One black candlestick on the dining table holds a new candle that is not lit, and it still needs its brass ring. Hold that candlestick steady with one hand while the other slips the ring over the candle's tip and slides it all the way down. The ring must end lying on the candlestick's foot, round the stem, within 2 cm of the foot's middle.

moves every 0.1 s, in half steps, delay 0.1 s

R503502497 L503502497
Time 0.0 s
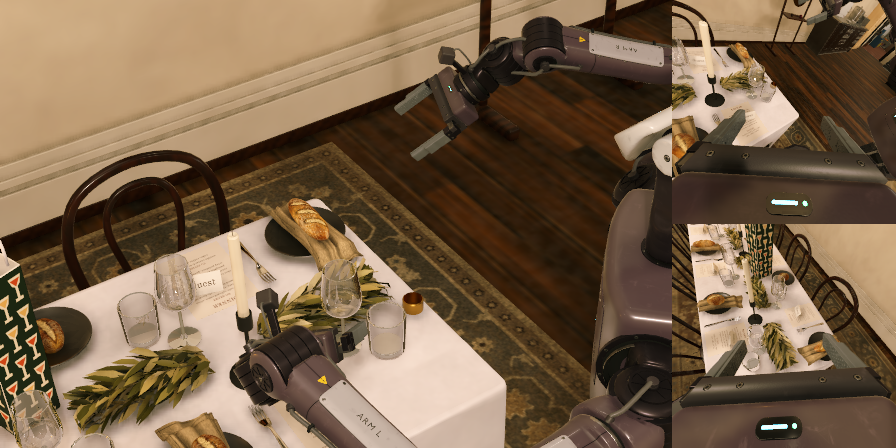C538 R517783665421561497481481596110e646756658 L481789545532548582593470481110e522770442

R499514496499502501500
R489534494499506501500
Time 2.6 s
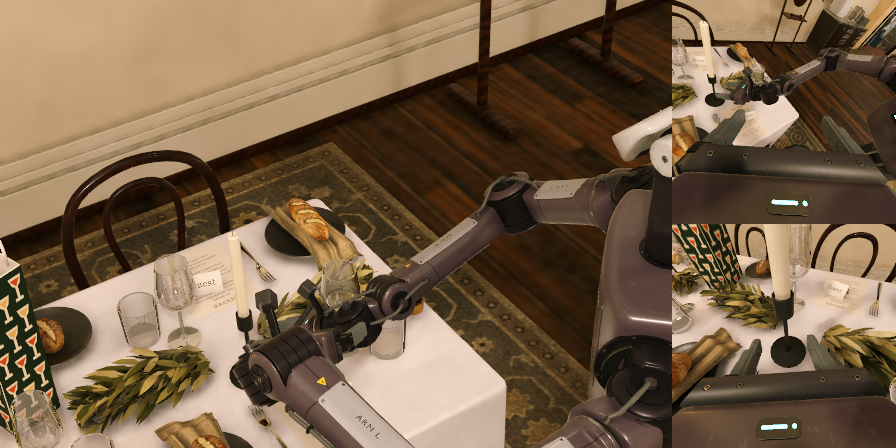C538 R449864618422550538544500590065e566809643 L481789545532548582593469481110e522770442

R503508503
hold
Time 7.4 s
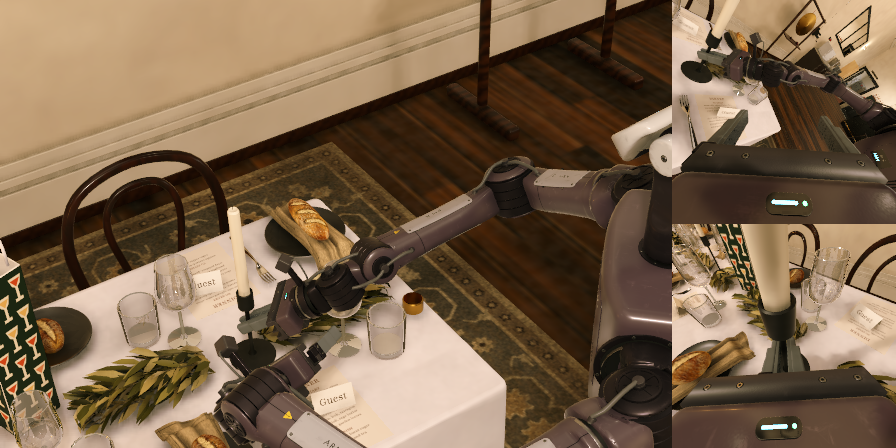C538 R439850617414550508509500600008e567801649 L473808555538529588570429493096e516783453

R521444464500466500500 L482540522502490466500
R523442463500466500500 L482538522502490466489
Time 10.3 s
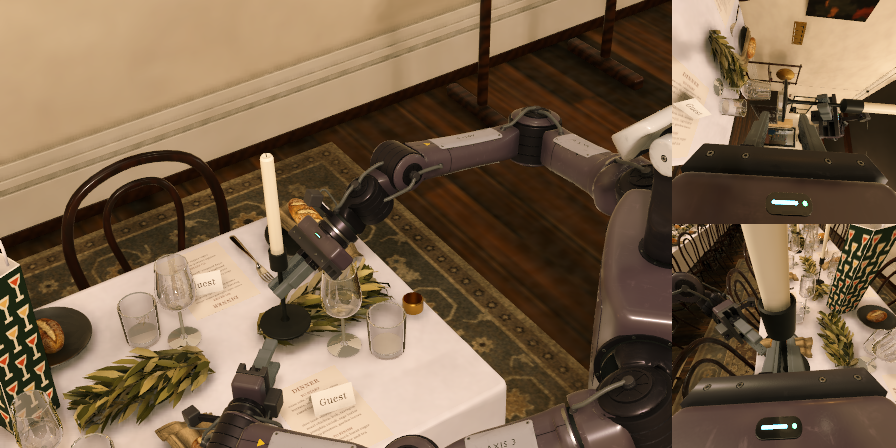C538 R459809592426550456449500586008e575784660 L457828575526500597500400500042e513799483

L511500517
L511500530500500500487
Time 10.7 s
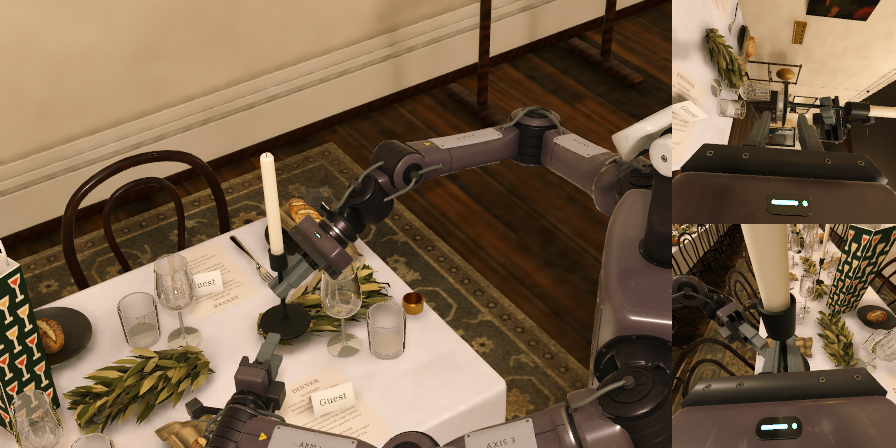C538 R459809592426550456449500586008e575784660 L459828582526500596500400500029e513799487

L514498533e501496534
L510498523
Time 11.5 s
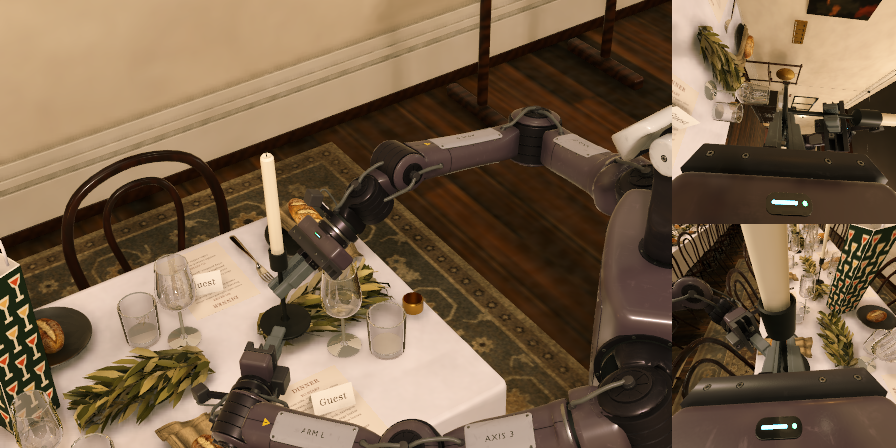C538 R459810592426550456449500586008e575784660 L460828587527500596500400500006e513799491

hold
hold
R503500497500500500525
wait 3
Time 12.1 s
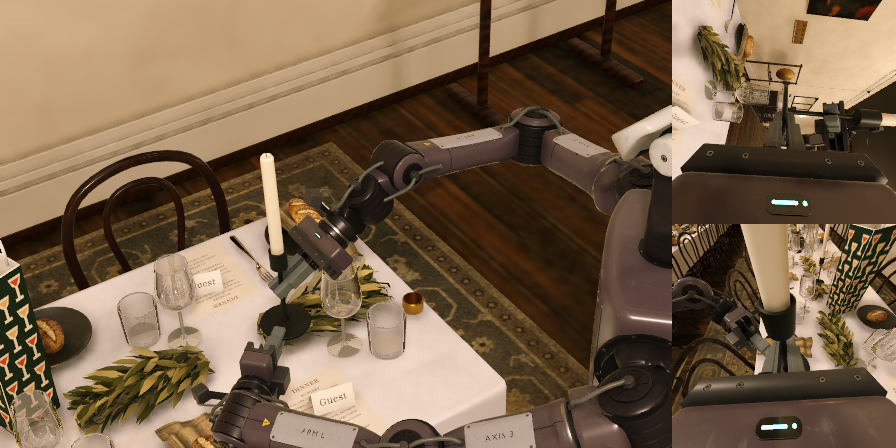C538 R458809592426550455449500586014e575784659 L460828587527501596500400501006e513799491

R504502499500500500500
hold
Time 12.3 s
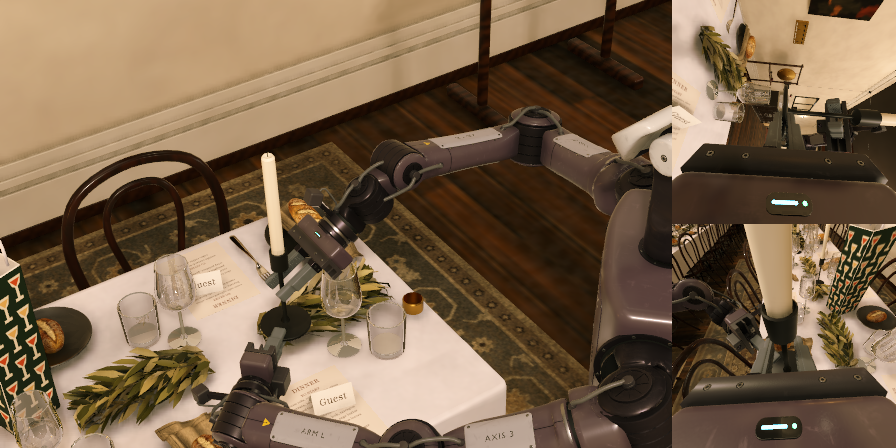C538 R459809592426550455449500586033e576784660 L460828587527501596500400501006e513799491

hold
hold
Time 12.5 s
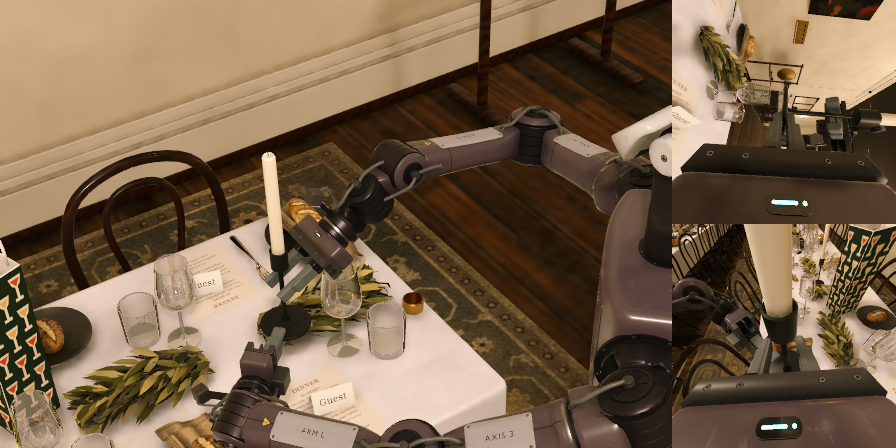C538 R459809592426550455449500586033e576784660 L460828587527501596500400501006e513799491

hold
R501502499
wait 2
R522502510501500501503
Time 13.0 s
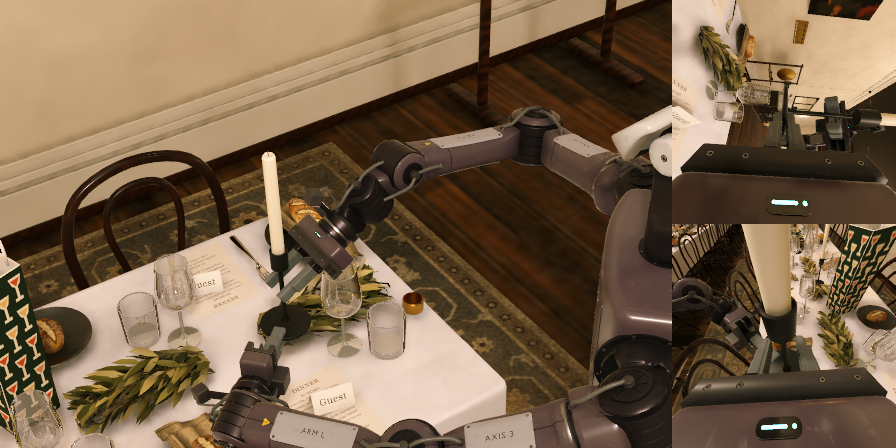C538 R458809592426550455449500586033e576784660 L460828587527501596500400501006e513799491

R544504522501500501510
R565508538500502500500
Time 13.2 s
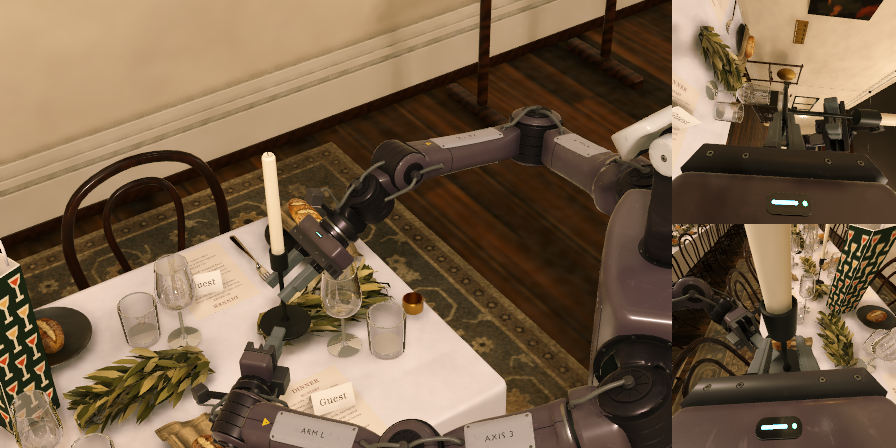C538 R463810594426550456449500586033e580784662 L460828587527501596500400501006e513799491

R580514549500502500518
R585522555
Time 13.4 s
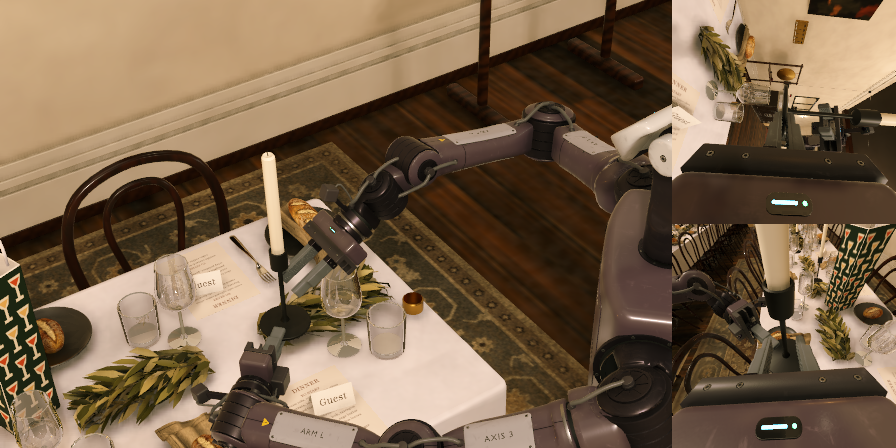C538 R469811598425550456450500586042e590784666 L460828587527501596500400501006e513799491

R581530556500502500511
R577538557
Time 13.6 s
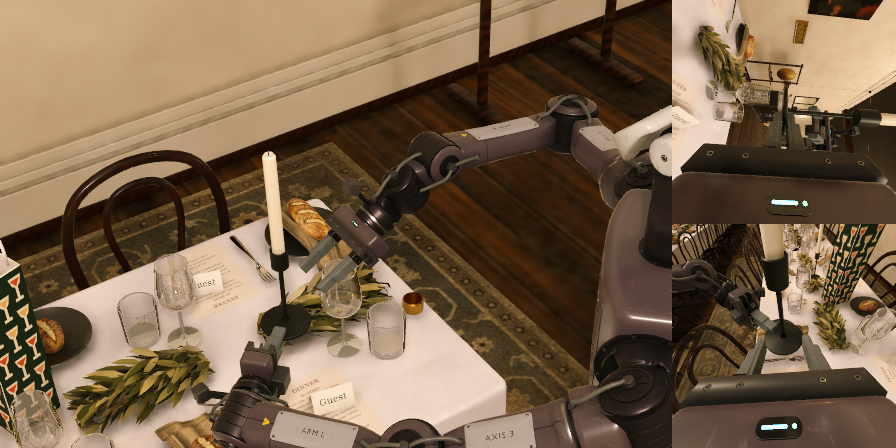C538 R478813605425550457450500587058e601783668 L460828587527501596500400501006e513799491

R574542557500504500508
R571546560500504500500
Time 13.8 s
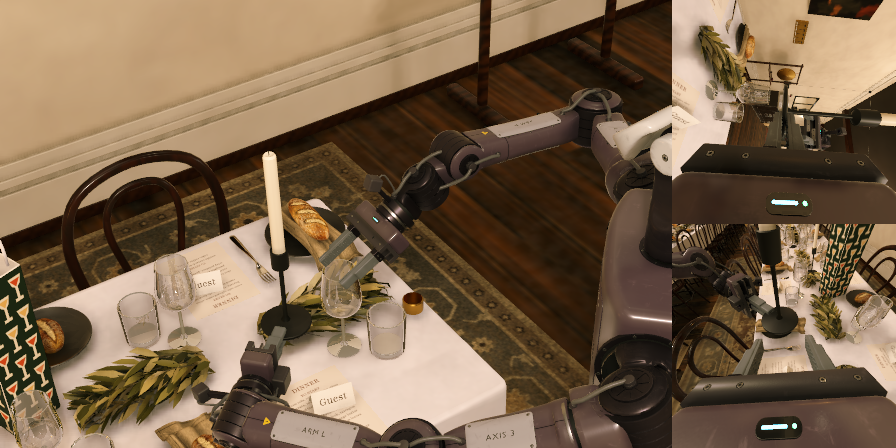C538 R486817611424550458451500587066e612780669 L460828587527501596500400501006e513799491

R568550560500504500500
R564556561500506500500
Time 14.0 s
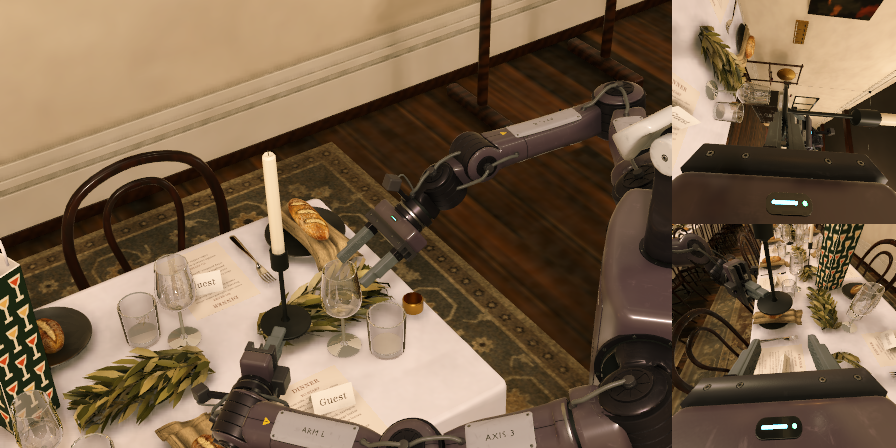C538 R494822618424550459453500588068e621777669 L460828587527501596500400501006e513799491

R559558562500506500500
R555560563500506500500
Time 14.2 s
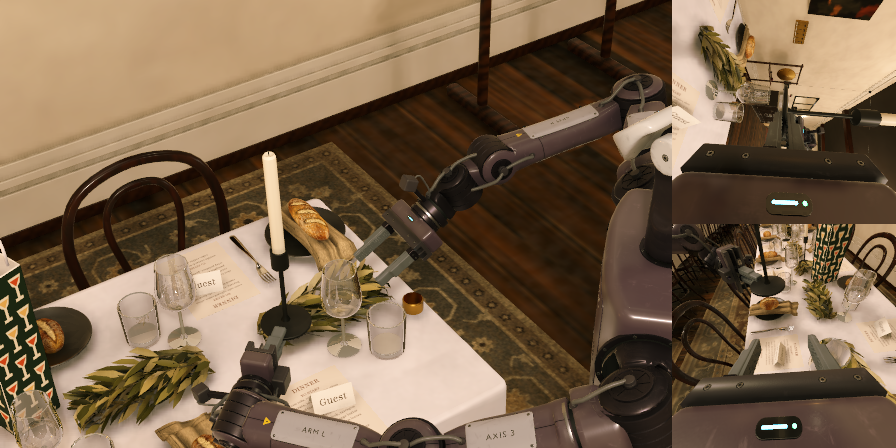C538 R501829625423550461455500589068e628774668 L460828587527501596500400501006e513799491

R552564563500508500500
R549566566500508500500
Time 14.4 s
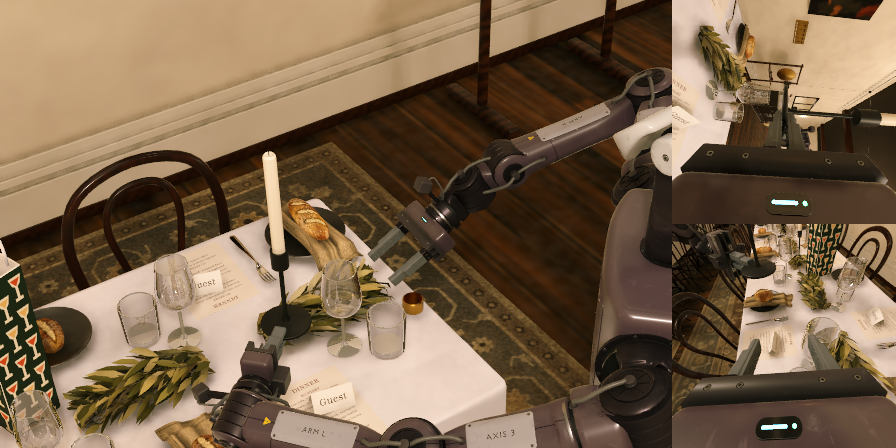C538 R508837634421550463458500591068e632771666 L460828587527501596500400501006e513799491

R544568566500508500500
R541570566500508500500
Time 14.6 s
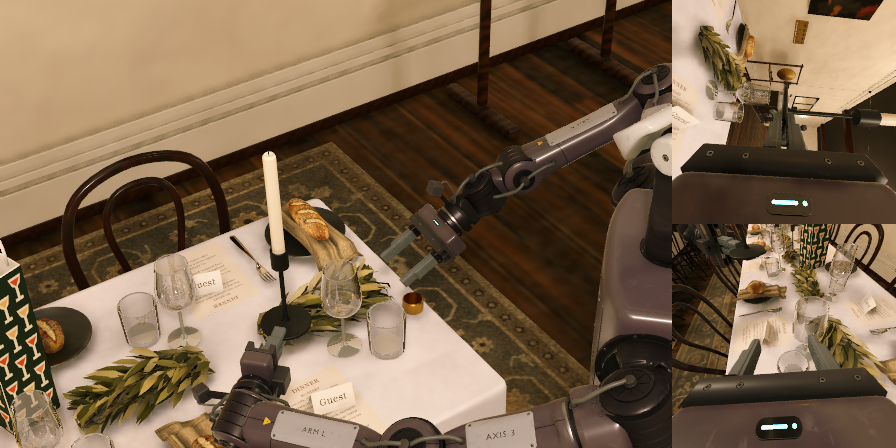C538 R512844642420550466460500592068e634770666 L460828587527501596500400501006e513799491

R538574565500510500500
R531576564500510500500
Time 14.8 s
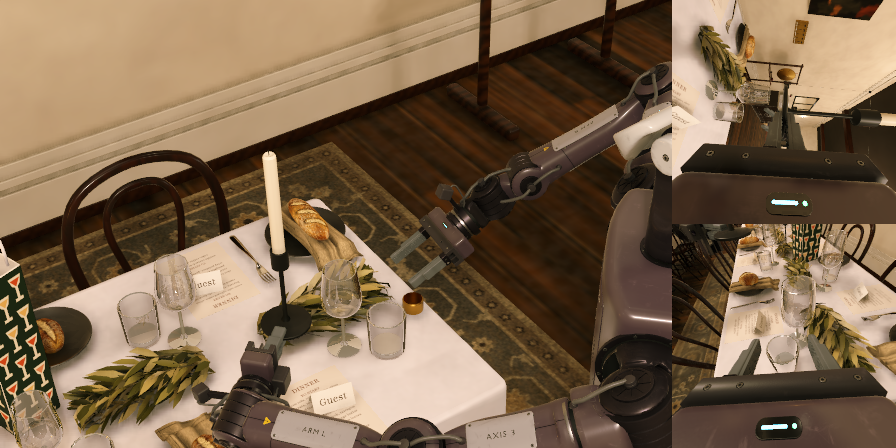C538 R516850648420550467463500593068e633770666 L460828587527501596500400501006e513799491

R526578561500510500500
R520580558500510500500
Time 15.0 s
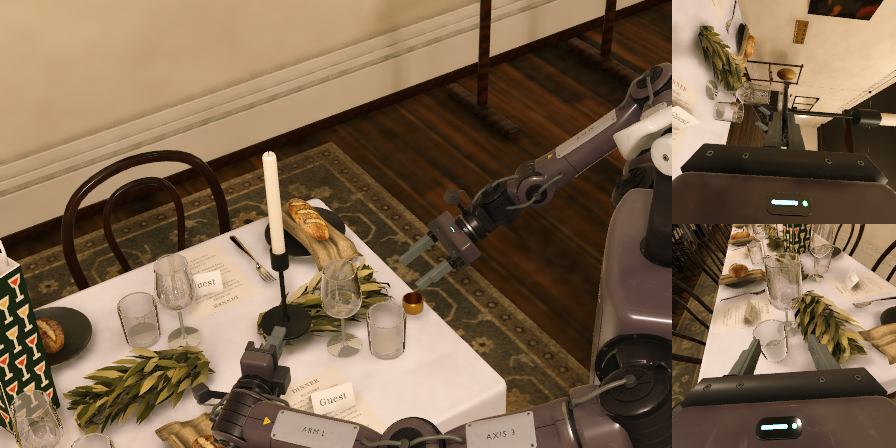C538 R519859655418550470466500594068e631773667 L460828587527501596500400501006e513799491

R516578553500508500500
R508560539503506500500
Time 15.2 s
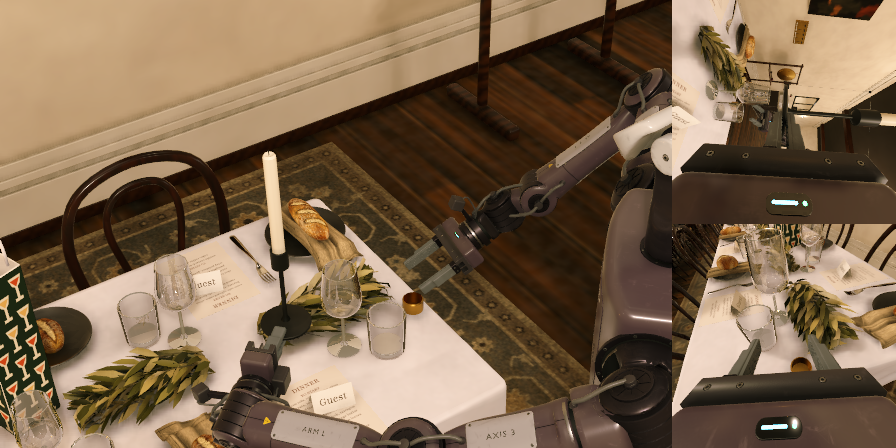C538 R521867661417550473469501595068e628777668 L460828587527501596500400501006e513799491

R505542523503506500500
R502522511
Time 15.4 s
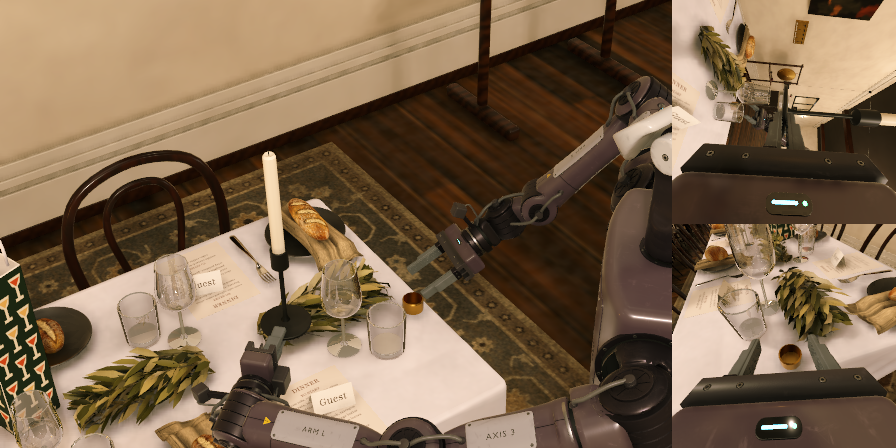C538 R521874666417550475472500596068e626780668 L460828587527501596500400501006e513799491

R503510506500502500500
hold
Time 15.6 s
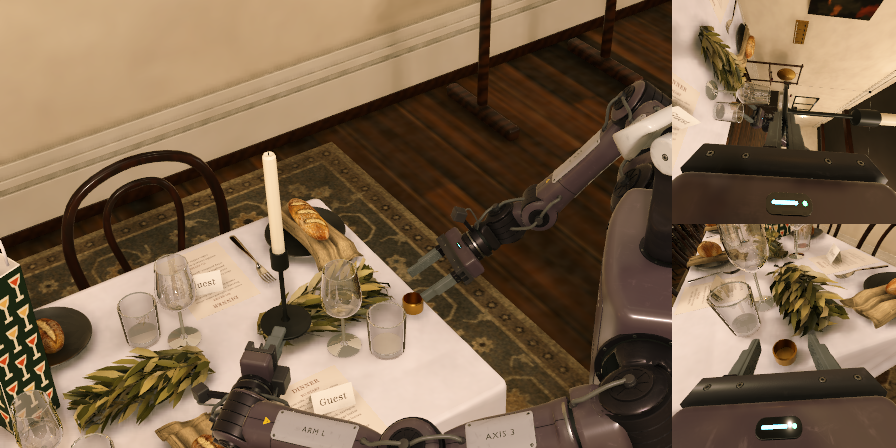C538 R521875667417550476472500596068e625781668 L460828587527501596500400501006e513799491

hold
hold
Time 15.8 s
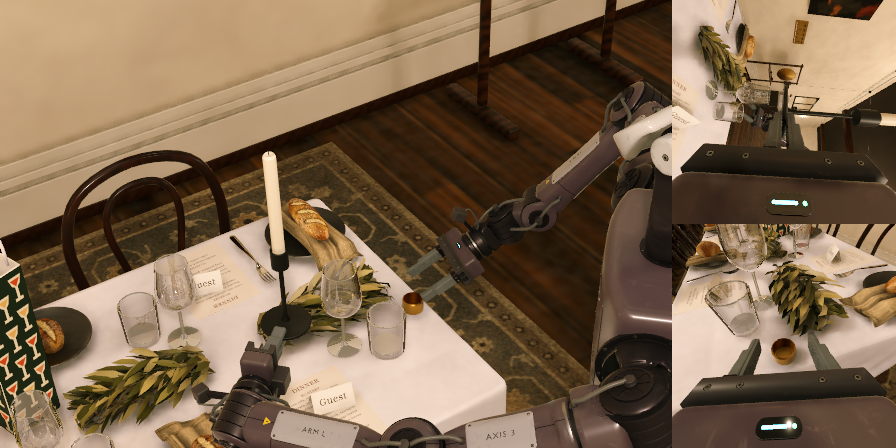C538 R521876667417550476472500596068e625781668 L460828587527501596500400501006e513799491

hold
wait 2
R496512496
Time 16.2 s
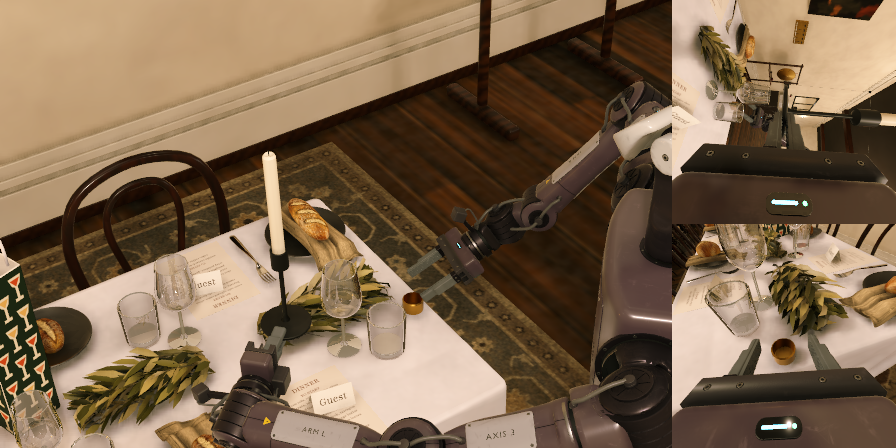C538 R521876667417550476472500596068e625781668 L460828587527501596500400501006e513799491

R490522492500500500497
R488530490
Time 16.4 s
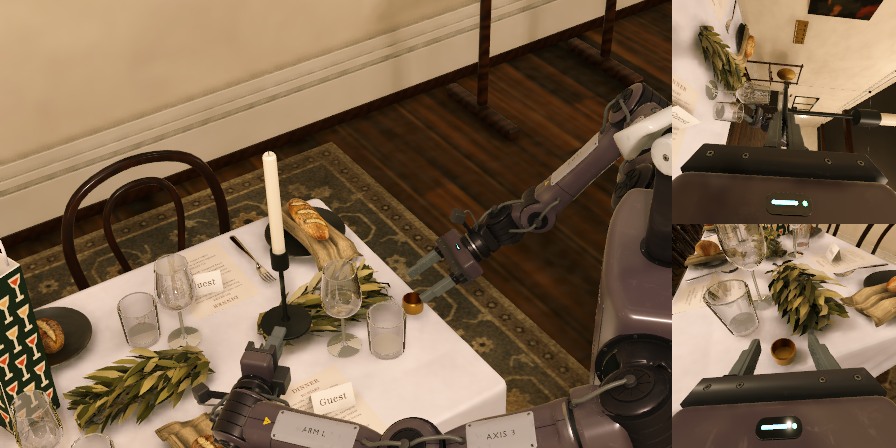C538 R520879666417550476472500596068e623783668 L460828587527501596500400501006e513799491

R485534489
R486532491e473522500
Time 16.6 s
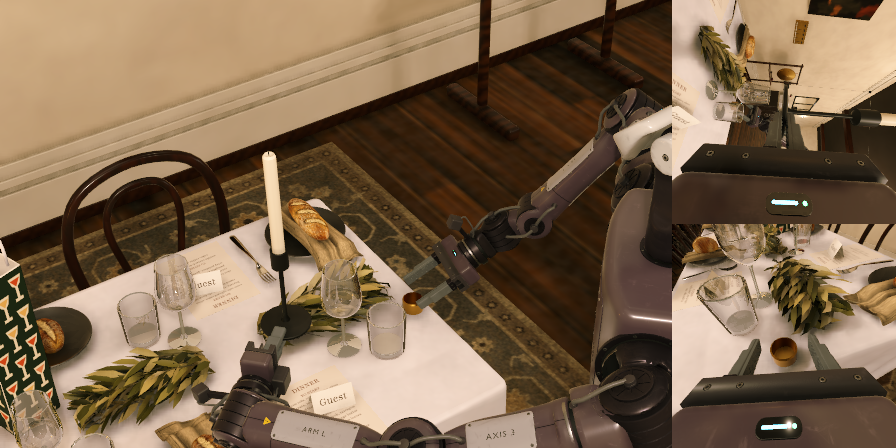C538 R518882665417550476472500596068e621786668 L460828587527501596500400501006e513799491

R490524492e476514500
R493512495
